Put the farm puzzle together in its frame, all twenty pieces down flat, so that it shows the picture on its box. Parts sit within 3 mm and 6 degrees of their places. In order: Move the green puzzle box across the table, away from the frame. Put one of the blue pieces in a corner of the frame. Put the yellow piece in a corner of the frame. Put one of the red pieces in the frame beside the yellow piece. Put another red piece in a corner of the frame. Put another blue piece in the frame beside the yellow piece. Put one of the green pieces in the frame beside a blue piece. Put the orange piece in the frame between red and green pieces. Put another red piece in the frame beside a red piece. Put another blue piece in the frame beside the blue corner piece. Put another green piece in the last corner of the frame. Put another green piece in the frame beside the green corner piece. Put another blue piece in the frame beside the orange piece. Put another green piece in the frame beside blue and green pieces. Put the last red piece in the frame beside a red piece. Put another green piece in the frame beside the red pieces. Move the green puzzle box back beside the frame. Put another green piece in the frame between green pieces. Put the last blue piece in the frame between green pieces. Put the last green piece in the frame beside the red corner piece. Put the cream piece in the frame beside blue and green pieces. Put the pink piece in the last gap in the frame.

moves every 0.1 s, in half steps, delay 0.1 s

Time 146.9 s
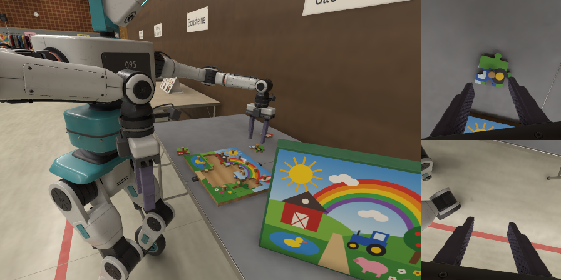C523 R462586352500600500549500413058e408506302 L560604488500600500576500435044e499534531

L513534507
L507530504
L503524503
L501518501
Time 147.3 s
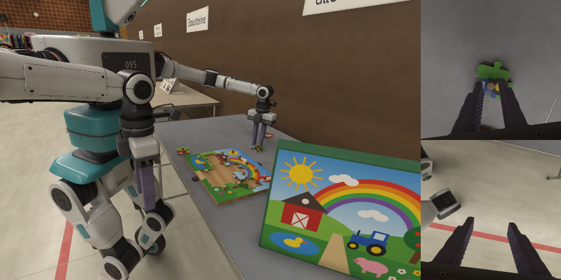C523 R462586352500600500549500413058e408506302 L562611489500600500576500435025e500536530

L500510500
L501504499
hold
hold
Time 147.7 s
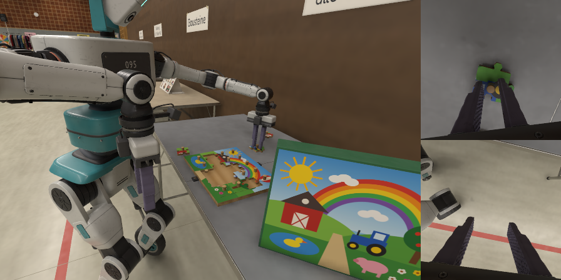C523 R462586352500600500549500413058e408506302 L562612489500600500576500435025e500537529

L500498500500500500475
hold
L500500500
hold
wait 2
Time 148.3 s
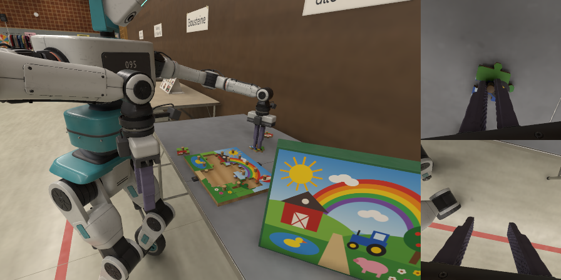C523 R462586352500600500549500413058e408506302 L562612489500600500576500435012e500537529

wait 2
L500480500
L499460499500502500500
L493444487500508500500
L485440473500518500500e504478502
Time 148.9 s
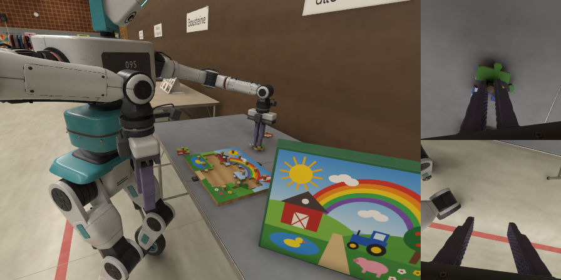C523 R462586352500600500549500413058e408506302 L562606489500600500575500433012e500534530

L473454451500530500500e507482496
L460476433501542501500e510492487
L452492415501554501500
L447496404499562501500
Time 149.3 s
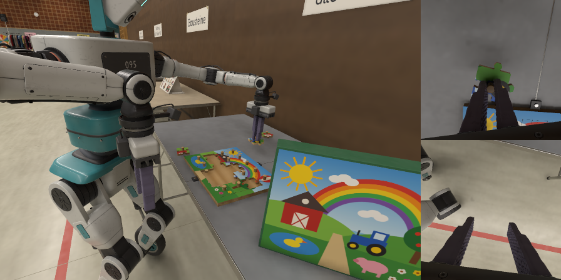C523 R462586352500600500549500413058e408506302 L555598476500600501554500416012e502532528

L443500400499564501500
L443500400500564500500
L443500400500564500500
L443500400500564503500
